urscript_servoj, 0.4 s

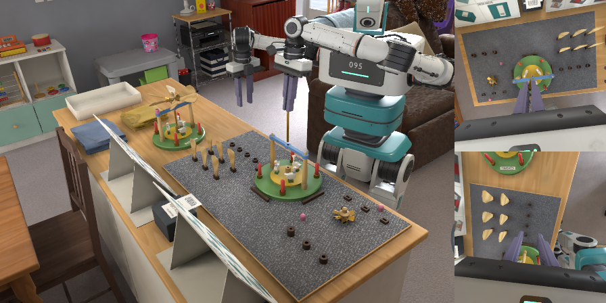R joints 134 85 -111 126 -74 105 -33, 317 -371 249, 2 0 -100, -96 26 -2, 38. L joints 114 -6 -82 75 -75 98 68, 406 -107 327, 12 -3 -99, -26 -96 -1, 6. Torso joints 389. Base. Camera 1406 550 889, -62 -59 -52, -66 75 -7
servoj([2.3310, 1.4896, -1.9341, 2.1959, -1.2986, 1.8381, -0.5732]) # right
rq_move(180) # right
servoj([1.9934, -0.0991, -1.4394, 1.3129, -1.3023, 1.7131, 1.1906]) # left
rq_move(242) # left
set_torso([0.389])
set_base([0.000, 0.000, 0.0000])

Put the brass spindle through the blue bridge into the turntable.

servoj([2.3309, 1.4895, -1.9341, 2.1968, -1.2988, 1.8379, -0.5718]) # right
servoj([1.9828, -0.1084, -1.4435, 1.3395, -1.3037, 1.6951, 1.2236]) # left
rq_move(254) # left
set_base([0.000, 0.000, -0.0001])
